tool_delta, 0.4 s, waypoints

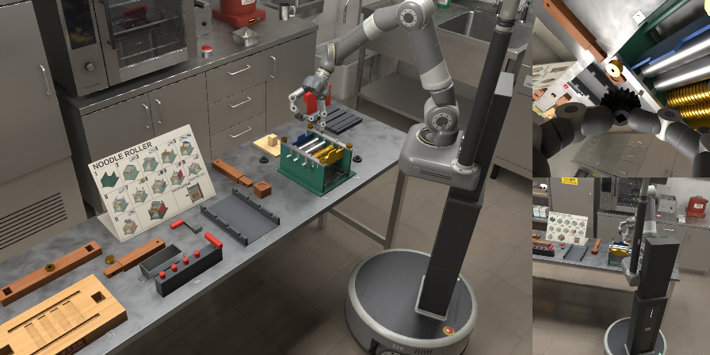R 146 1017 1807, -46 79 -40, 88 46 -12, 12, tips 0 -19 157, 30 94 176, 0 16 159, -30 96 176. Base. Camera 2115, 0 59 81, 100 -1 0

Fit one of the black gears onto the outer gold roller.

R502552479516478555488t500513493i500500500m500479488r500500500 B500500500
